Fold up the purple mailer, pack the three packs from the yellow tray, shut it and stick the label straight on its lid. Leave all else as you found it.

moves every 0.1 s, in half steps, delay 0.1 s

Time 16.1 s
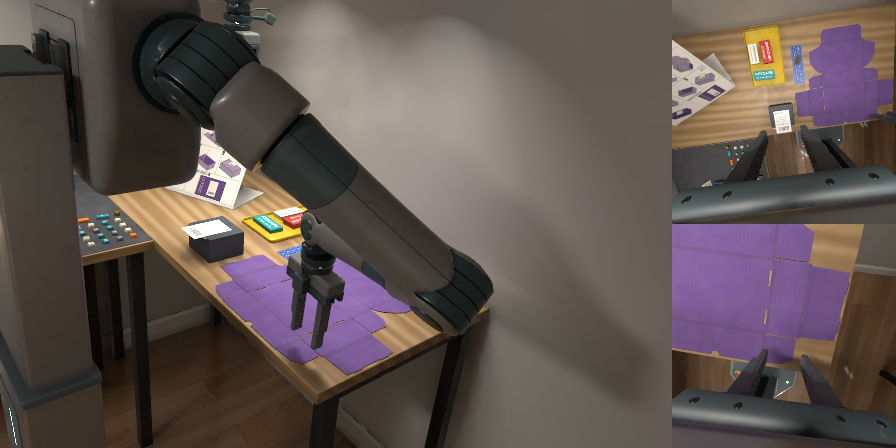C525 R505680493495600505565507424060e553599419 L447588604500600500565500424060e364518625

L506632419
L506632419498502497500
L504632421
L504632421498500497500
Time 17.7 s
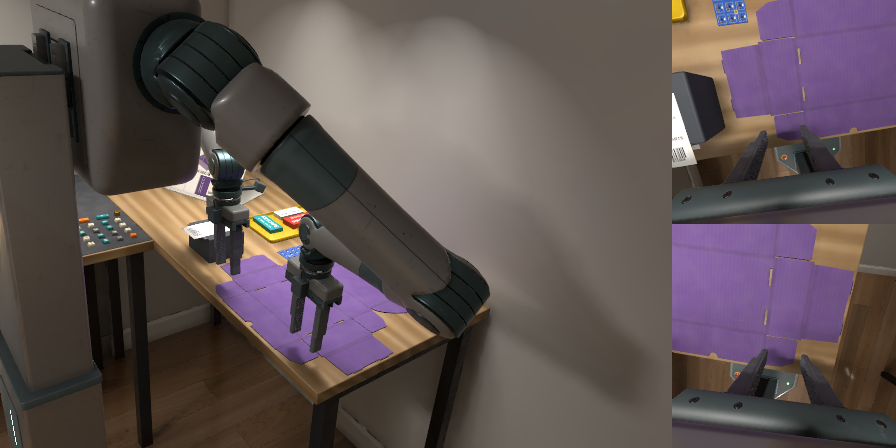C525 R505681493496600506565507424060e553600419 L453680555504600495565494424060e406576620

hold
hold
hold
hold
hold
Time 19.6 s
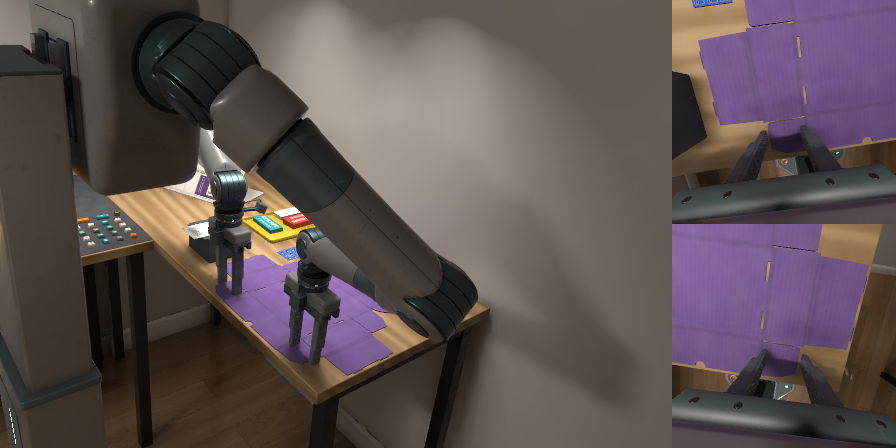C525 R505691495497600504565505424061e550604421 L455691553503600496565495424061e409583616

R489472509500500500500 L512470483500500500500
R489450509498500497500 L517448477501500502500
R481436515495500494500e510490545 L527436464506500505500
R481440518495500494500 L532440460506500505500
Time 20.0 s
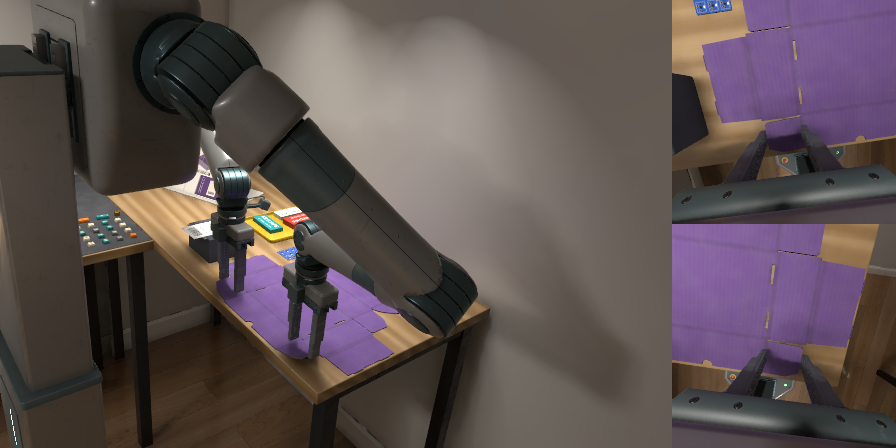C525 R505686496499600501565502424062e550604424 L456686552501600499565498424062e413581616

R501464494500500500500 L515466481500502500500
R525498468508500507500 L491498507491502492500
R534542456511500511500 L476542524487500490500e426504519
R523566467512500509500 L476566521489500489500e436516509
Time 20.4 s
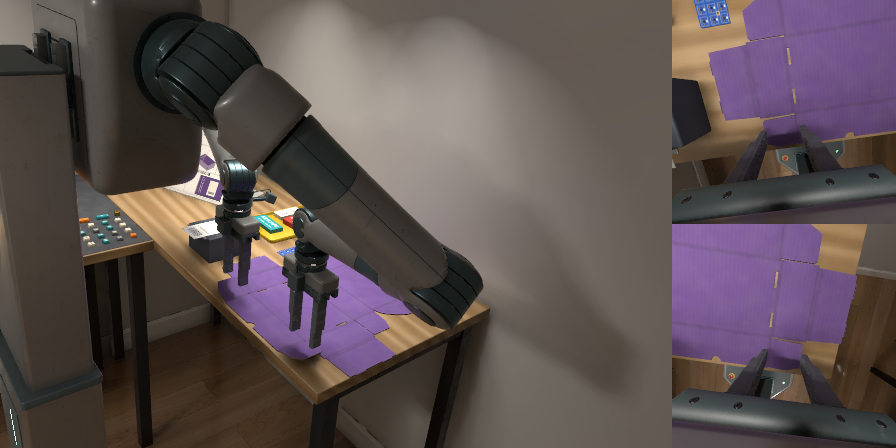C525 R506681494499600501565501424060e552602426 L458681550501600499565499424060e418579615

R501558494508500507500 L496558501e475524494
R487528515 L511530484e504520489
R482490522 L518496481
R483466518 L513478485
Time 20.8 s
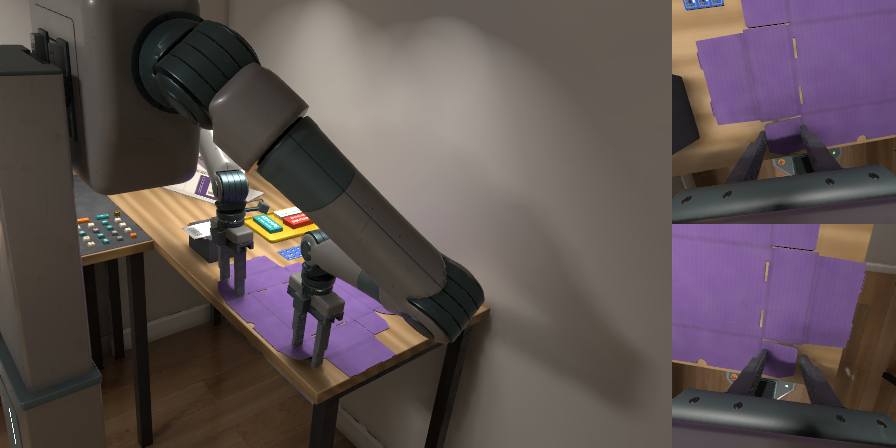C525 R507690493496600505565507424060e551602418 L457690550505600495565493424060e411583616

R482452516505500504500 L507474489
R477448523512500509500 L503480490
R472446529518500514500 L501488494
R467448536522500518489
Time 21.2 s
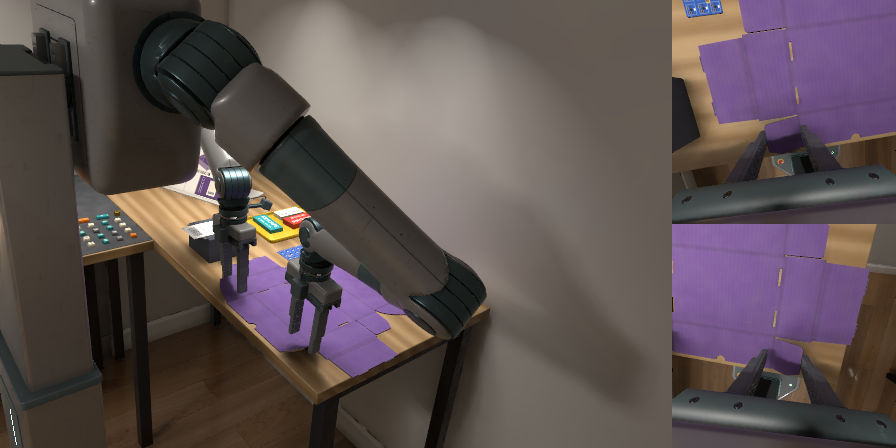C525 R504682496493599508565511424061e552601419 L458686549504600496565494424061e413582616

R463458541519500515500e508492497
R460472543514500512500 L499498498
R457490549512500509500
R450508554513500510492
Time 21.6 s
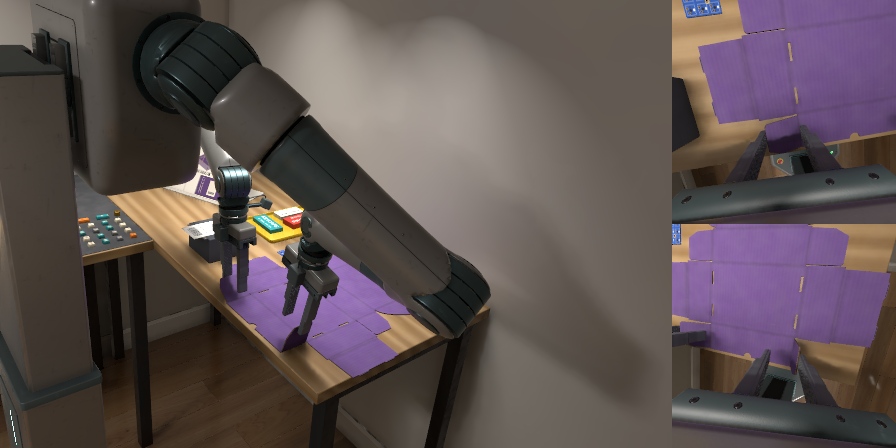C525 R498676503485597518563524426050e553600418 L458686549505600495565494424060e413582616

R454530548517500515500
R462546539521500517488 L500494497499500498500
R475554527519500515500 L505478491495500496500
R485550517513500510500 L512458480491500492500
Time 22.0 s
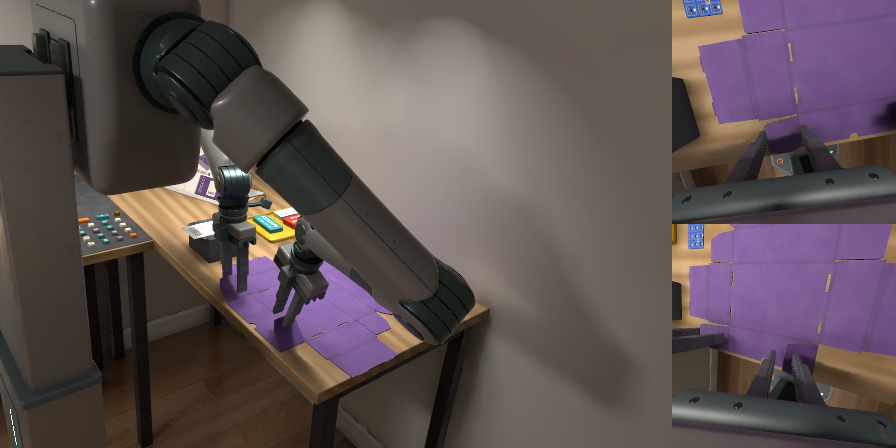C525 R491681511477593527561536429030e549605421 L458685549505600495565493424060e413582616

R492534509 L522450470485500487500e482476516
L529450462479500483490e480480513
L534462459481500485500e494490505
R496504501 L537474453486500488500e512504496
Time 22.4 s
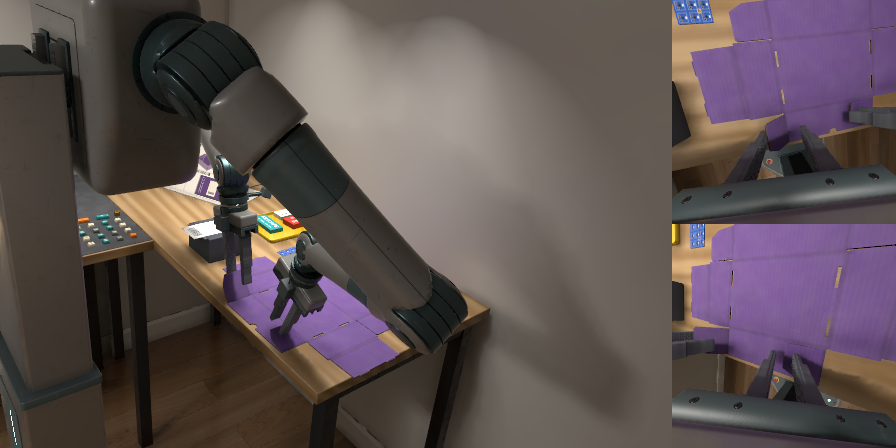C525 R490686513474592531560540430030e546607419 L462678544512598486564481425060e410579618

L542492447490500490500e527520486
L547510443489500489500e527532479
L542532450483500485500
L534548459478500482480
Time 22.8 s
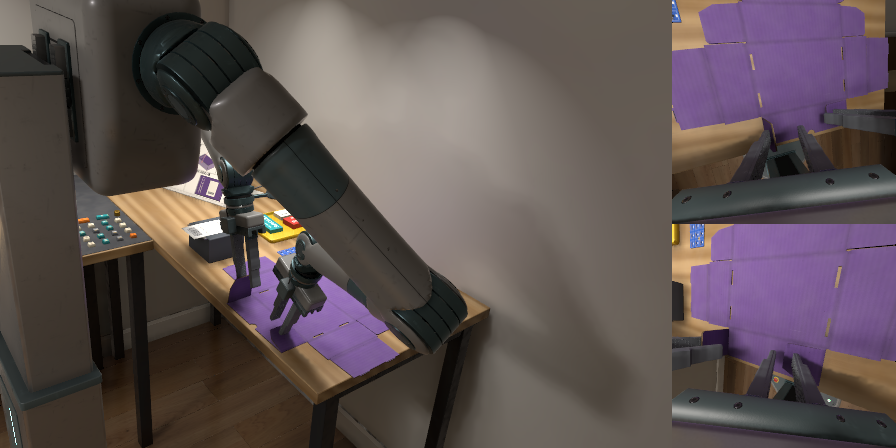C525 R490686513474592531560540430030e546608419 L470677536518596479562472427050e413581616

L521554471481500485500
L514550482489500489500
L507534489495500494500
hold
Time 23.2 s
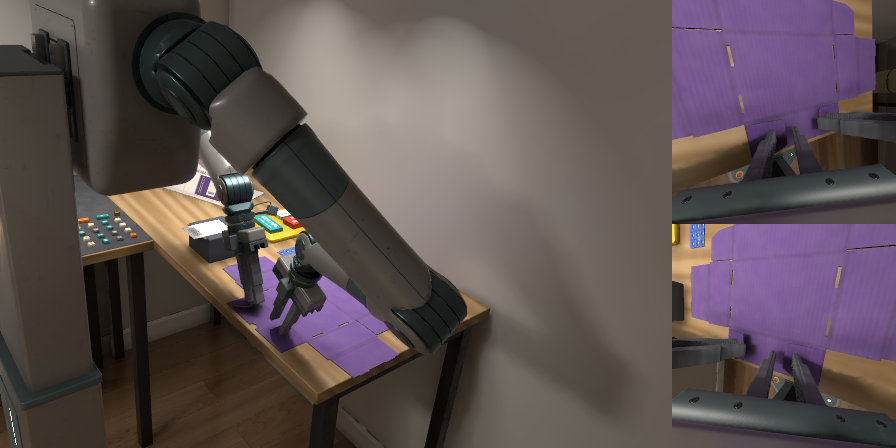C525 R490686513474592531560540430030e546608419 L474686531526592470560460430030e410588613

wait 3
L499502498
hold
hold
R498454501e518480504 L502454499e505474514
R504408502e532462505 L504408502e510448525
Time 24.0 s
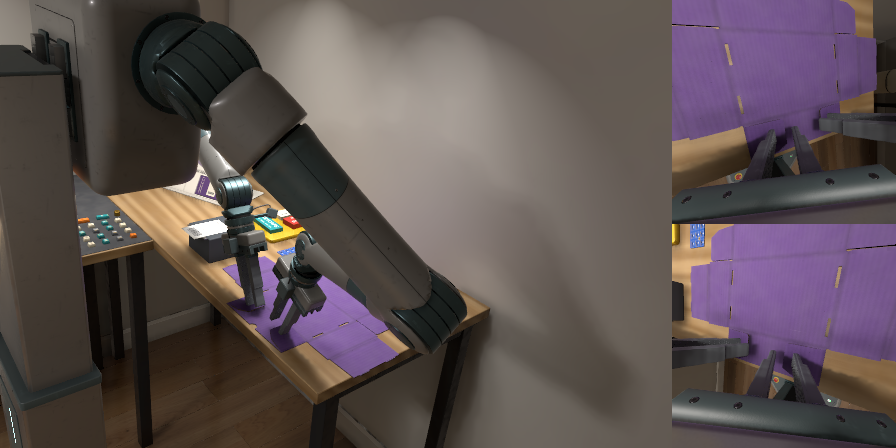C525 R490686513474592531560540430030e546608419 L474686531526592470559460430030e409590612

R528380504500500500500e548442506 L510380523501500502500e509418538
R555390503498500497530 L512390551504500505530e507406542
R590424509491498492500 L521424585509500508500e513400540
R619460514485498487500 L528460615515500513500
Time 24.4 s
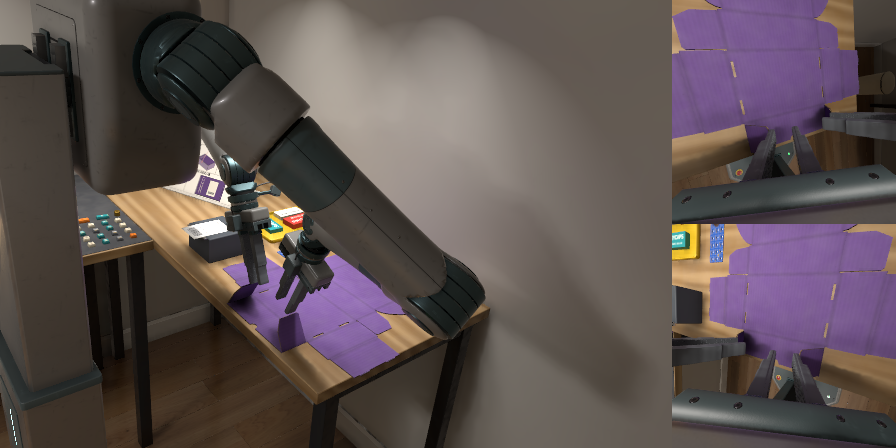C525 R494670514475592531560540430039e553600420 L476670534526592470560461430035e411579618

R636490519479498483500 L536492631519500518500
R643508521478500482500 L539508639520498520500
R641522525478500482500 L543522637522498518500
R635534527478500482500 L543534631522498518500e551470494
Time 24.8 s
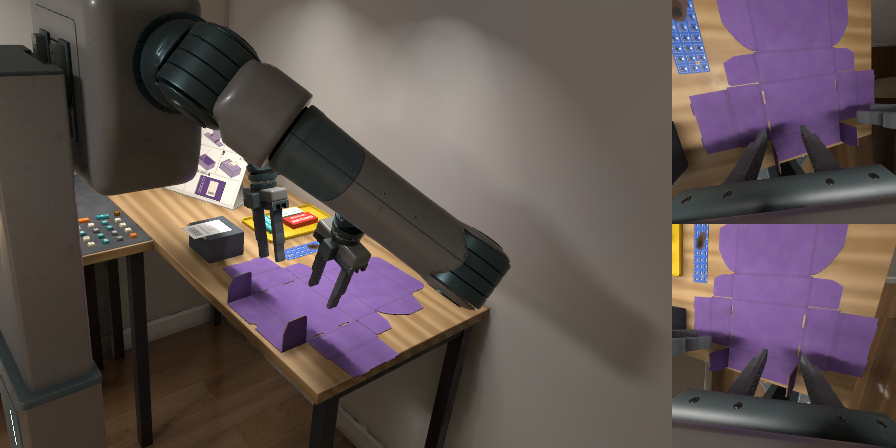C525 R516666517482596521563527427060e560590425 L482667555517596479563473427060e414565622

R629550529480498480500 L544550622522500518500e563488484
R620564531481500482500 L547564616521500517500e566506477
R599588530487500487500 L542588594e559536469
R571602526494500492500 L534602567
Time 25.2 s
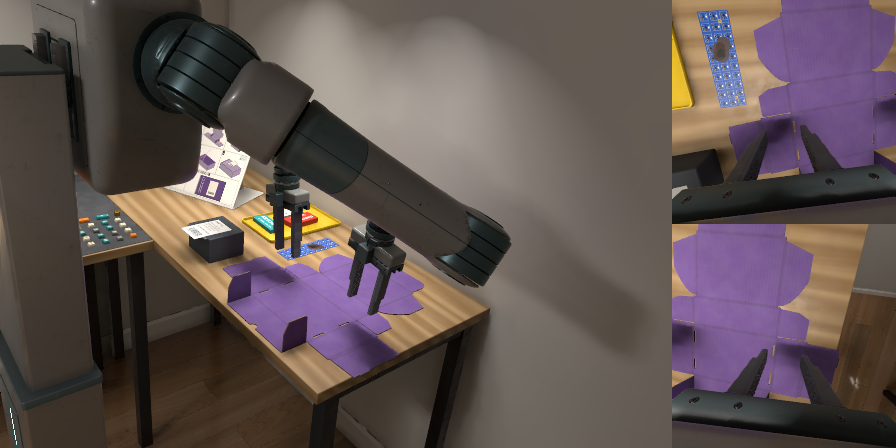C525 R538674522492599508566511425060e561588435 L489674577507599491565489425060e423562620

R538588516 L521586537
R513558510 L511556511
R493526513e488512524 L511526491503500498500
R479510519e492506529 L516510478
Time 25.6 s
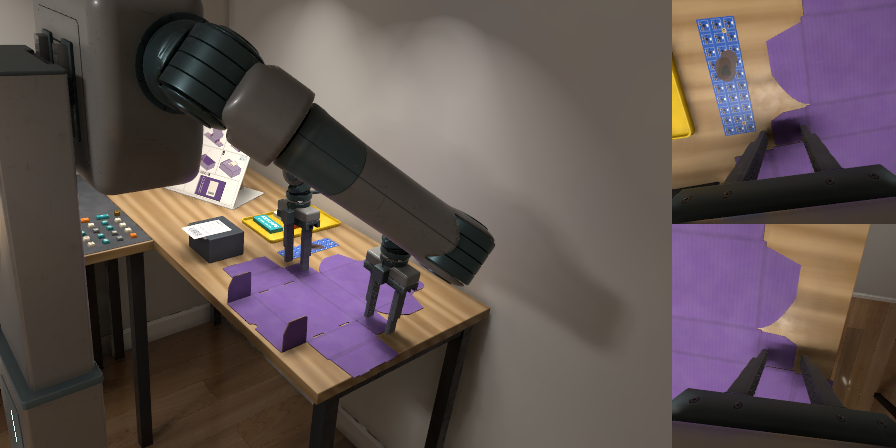C525 R548689526495600505566507425060e558593442 L494689586504600494566493425060e429570616

R481500518 L517498479
R489492511 L512492486
R491472507499500498500 L512470483501500502500
R491448507496500495500 L519448475505500504500
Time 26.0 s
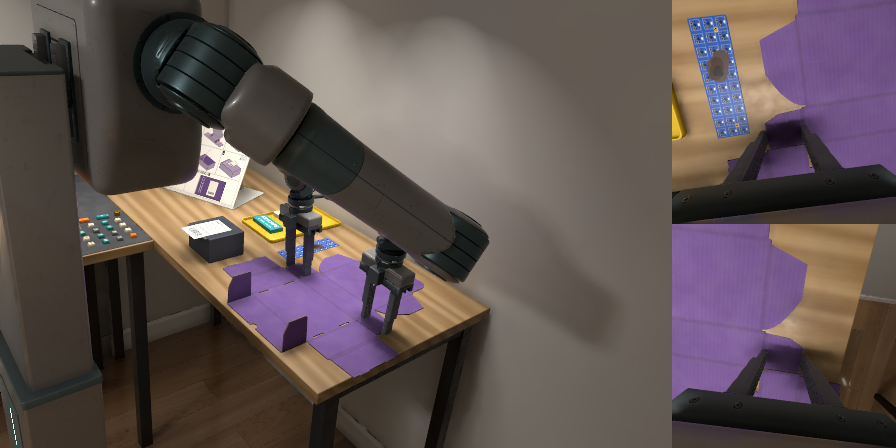C525 R546690527496600505566506425061e557593445 L496690584504600496566494425061e431571614

R484436512492500493500 L529436462508500507500
R481440515492500493500 L532440457508500507500e557468481
R502466493500500500500 L514466479501500502500e522480496
R527498466508500507500 L489500506492500493500e477498513
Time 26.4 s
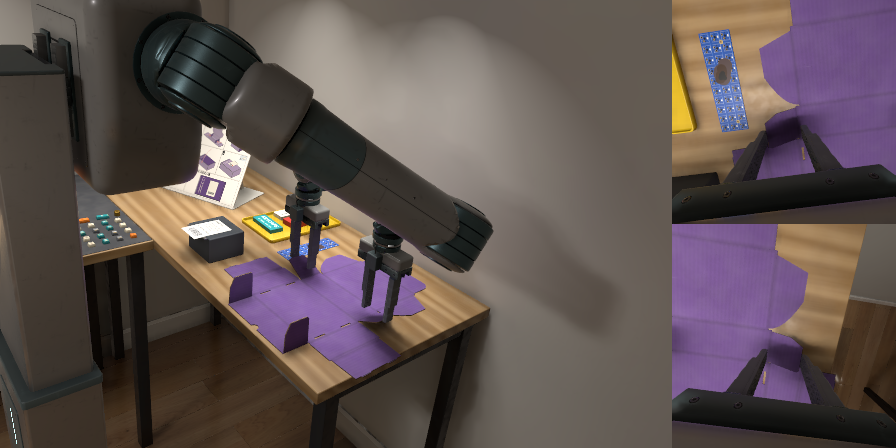C525 R545681528501600500566499425061e559589448 L499681581499600501566501425061e437566613

R536542455510500510500 L473542524487500490500
R523566467510500510500 L478566520489500489500
R498558494 L494558499
R485528514 L509530485
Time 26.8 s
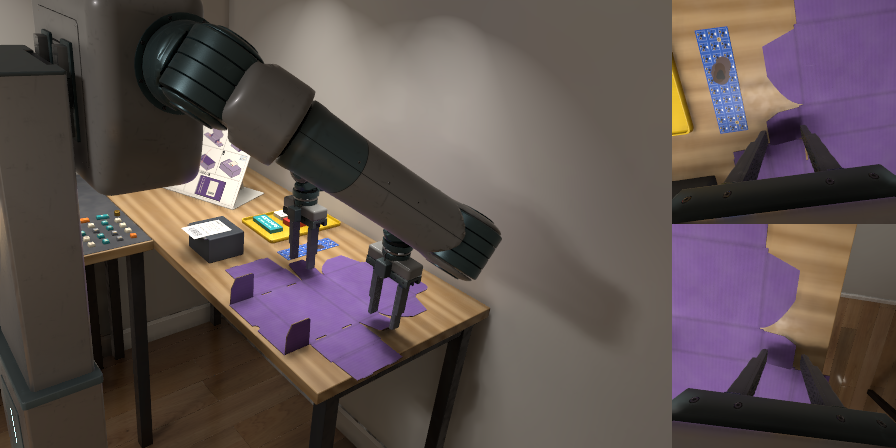C525 R550686523497600504566505425060e559590441 L498686583503600496566495425060e433568615

R482490522 L517494479
R483466518503500500500 L513476485500500500500
R482452516505500504500 L507474489
R477446523512500509500e512480496 L504480492
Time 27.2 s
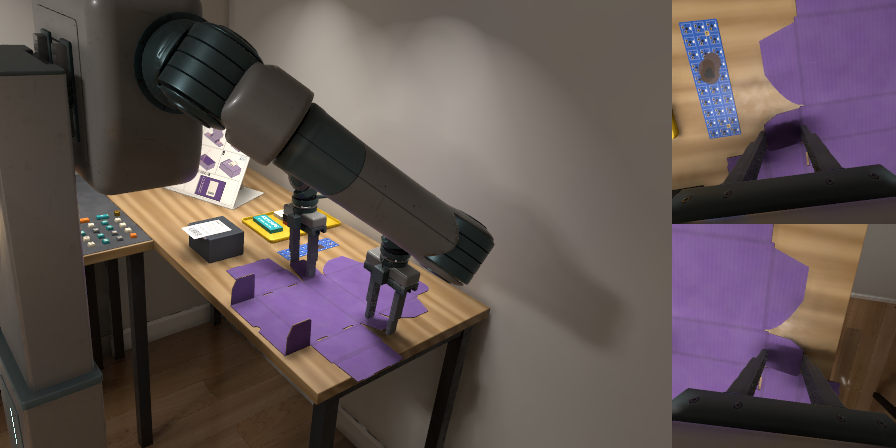C525 R548688525496600505566506425061e558592442 L499688581504600495566494425061e434571613

R472446529517498515500 L501488494
R466448534522500518489 L499494498
R462458539518500517500
R459472542514500512500
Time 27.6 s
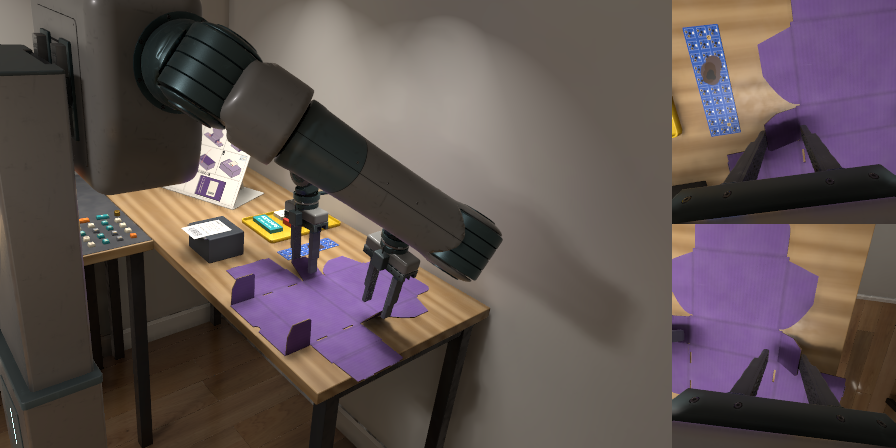C525 R544679530489599513565517426050e560589439 L500686580504600495566494425060e434569613

R454490548510500510500
R449508552513500510492
R452530550517500515500
R462546539521500517488 L498494497
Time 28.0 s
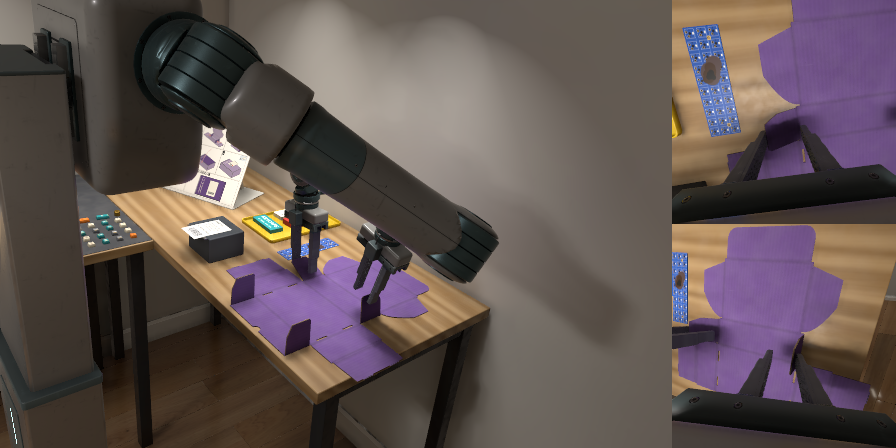C525 R537676538482596520563527428042e559591442 L500686580505600495566493425060e434569614

R475554527519500515500 L504478489495500496500
R485550517513500510500 L512458480491500492500
R492532509 L524448472483500485500e484480515
L530450464480500480490
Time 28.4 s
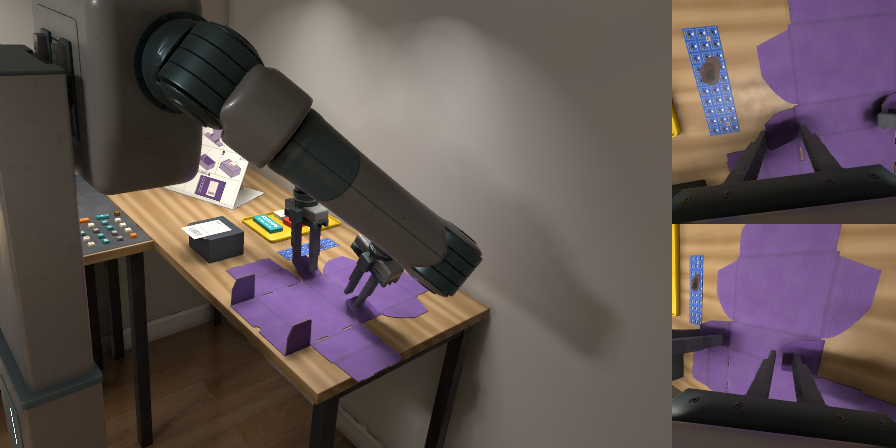C525 R532685544474592530561540431030e554598442 L500683579506600493566490425060e432568615

R496504501 L534460459482500483500
L537472453487500490500
L544492448488500491500
L548510445488500491492
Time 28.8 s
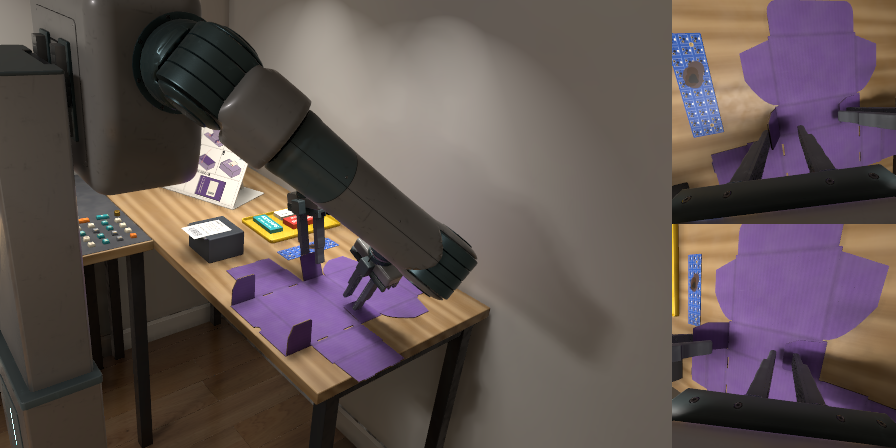C525 R532686544474591531560540431030e553599442 L506676573515597483564477427050e430566616

L542532450483500485500
L535546457480500480487
L521554471482500483500e488556481
L514550482489500489500e500546480
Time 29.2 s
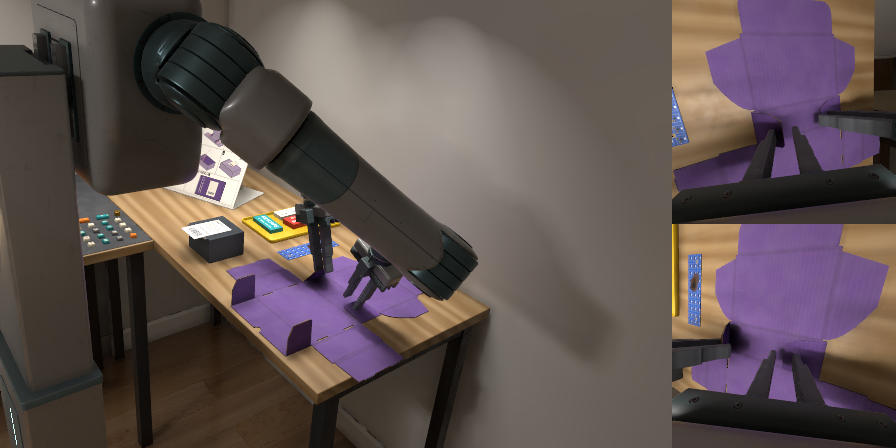C525 R532686544473591531560541431030e553599442 L514680564522594474562466429029e432573613

L507534489
hold
hold
hold
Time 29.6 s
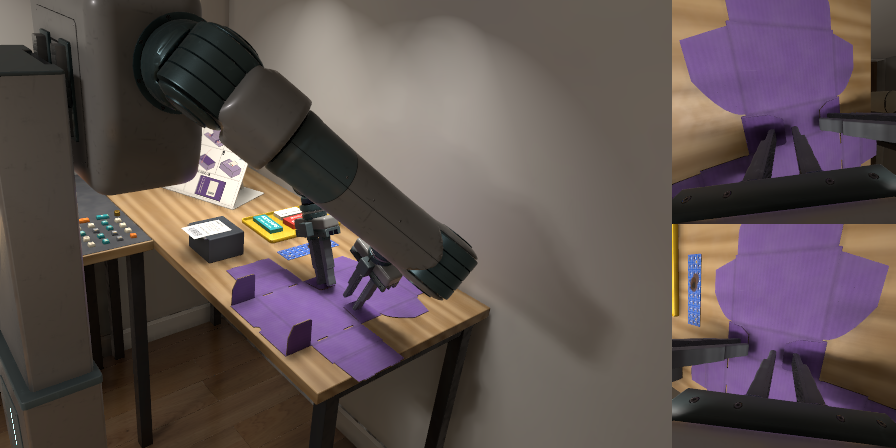C525 R532686544474591531560540431030e553599442 L516686562526592470561460431029e432579611

hold
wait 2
R498454501e517476499 L503454500
R504410502e530456497 L505410504
R525378503498500497500e541436501 L510378523504500502500
